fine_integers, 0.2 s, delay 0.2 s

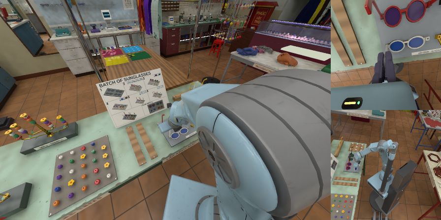R 366 267 114, 25 24 -94, 70 -71 0, 3. Base. Head 15 46. Camera 18 205 612, 67 18 -72, 26 -97 0
36589,26688,11374,-27465,-11222,-5017,320,0,0,0,2584,8019

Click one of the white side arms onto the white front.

36527,26568,11377,-27479,-11215,-4887,1900,-5,2,-1,2556,8021
